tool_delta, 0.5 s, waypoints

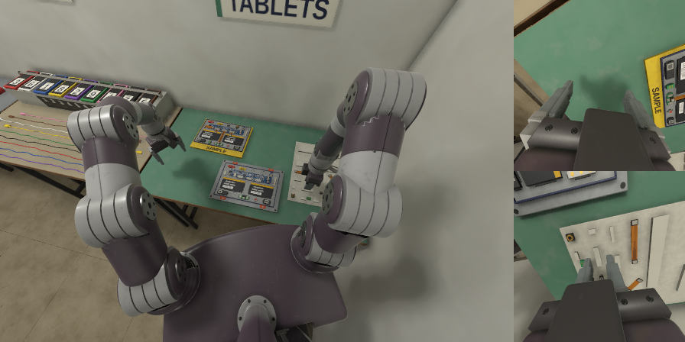R 210 662 347, -1 100 1, 24 0 97, 27. L -363 632 472, 0 100 1, 75 -1 67, 94. Base. Camera 719, 0 85 52, 100 0 0

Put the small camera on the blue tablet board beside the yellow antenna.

R436493508500498500500 L500500500500500500500 B500500500
